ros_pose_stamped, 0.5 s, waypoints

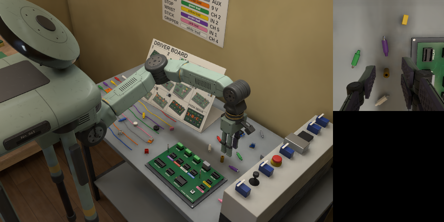R 600 -390 111, -1 -7 -100, -100 2 1, 37. Base. Camera -153 -871 995, 51 58 -63, 74 -67 0
pose: {position: {x: 0.6000, y: -0.3902, z: 0.1110}, orientation: {x: 0.698, y: -0.715, z: 0.020, w: 0.029}}
gripper: {position: 0.0371}
base: {forward: 0.0000, left: 0.0000, turn_left: 0.000}

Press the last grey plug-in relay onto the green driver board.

pose: {position: {x: 0.7352, y: -0.4539, z: 0.0723}, orientation: {x: 0.688, y: -0.721, z: 0.061, w: 0.063}}
base: {forward: -0.0001, left: 0.0002, turn_left: 0.000}
